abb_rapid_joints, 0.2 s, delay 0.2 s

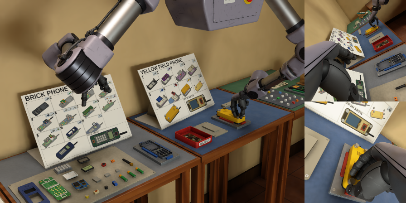R joints -43 18 95 -14 -18 41, 187 -391 60, 0 -1 -100, 97 -22 0, 19, tips 15 30 125, 22 64 125, 5 63 125, -11 40 66, -27 38 60. L joints -18 53 125 90 -68 -58, 319 281 289, 0 -17 -98, -18 97 -17, 96, tips 15 12 123, 26 -105 124, 5 -106 125, -16 -106 122, -40 -102 103. Torso joints 731. Base. Camera -832 924 767, 73 -58 -36, -63 -78 -3
T_ROB_R: MoveAbsJ [-43.4,17.7,95.3,-14.4,-18.2,41.4], vmax, fine, tool0;
T_ROB_R: g_MoveTo 18.6;
T_ROB_R: Set_thumb [14.7,29.9,124.6];
T_ROB_R: Set_index [22.0,63.7,124.8];
T_ROB_R: Set_middle [5.0,63.4,124.9];
T_ROB_R: Set_ring [-11.3,40.2,65.7];
T_ROB_R: Set_little [-27.0,37.6,59.6];
T_ROB_L: MoveAbsJ [-17.8,53.4,124.9,89.7,-68.1,-58.2], vmax, fine, tool0;
T_ROB_L: g_MoveTo 96.0;
T_ROB_L: Set_thumb [15.0,12.0,123.1];
T_ROB_L: Set_index [25.9,-105.5,124.4];
T_ROB_L: Set_middle [5.0,-106.2,125.3];
T_ROB_L: Set_ring [-16.1,-106.3,121.7];
T_ROB_L: Set_little [-39.7,-102.0,103.2];
Set_torso [731.1];
Set_base [0.0,0.0,0.0];

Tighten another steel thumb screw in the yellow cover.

T_ROB_R: MoveAbsJ [-43.8,28.3,101.0,39.6,-19.9,-21.9], vmax, fine, tool0;
T_ROB_R: Set_thumb [14.7,30.0,123.8];
T_ROB_R: Set_index [21.7,63.8,124.8];
T_ROB_R: Set_middle [5.0,63.4,125.0];
T_ROB_R: Set_ring [-11.5,40.0,65.0];
T_ROB_R: Set_little [-27.1,37.5,59.7];
T_ROB_L: MoveAbsJ [-17.7,53.3,124.9,89.6,-68.2,-58.2], vmax, fine, tool0;
Set_base [0.0,-0.1,0.0];
